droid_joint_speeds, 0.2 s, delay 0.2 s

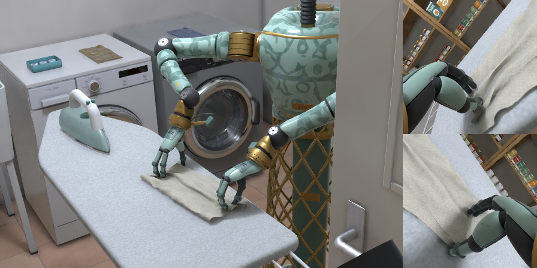R joints 120 90 30 131 -152 -61 89, 335 -326 891, 1 0 -100, 90 -43 1, 70, tips 13 -1 104, 18 78 106, 4 85 104. L joints 83 -3 64 69 26 32 -98, 481 -121 897, 27 -16 -95, -73 61 -31, 19, tips 13 -23 104, 18 -54 105, 3 -55 105. Torso joints 729. Camera 1613 223 1642, -85 -30 -42, -31 95 -6

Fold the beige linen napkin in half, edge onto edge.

[-0.02, -0.06, -0.01, -0.01, -0.04, -0.03, 0.15, 0.53, -0.003, -0.006, -0.001, 0.003, 0.000, 0.000, -0.001, -0.009, 0.001, 0.00, 0.00, 0.00, 0.00, 0.00, 0.00, 0.00, 0.52, -0.002, -0.005, 0.000, 0.000, 0.000, 0.000, 0.000, 0.000, 0.000, 0.000]
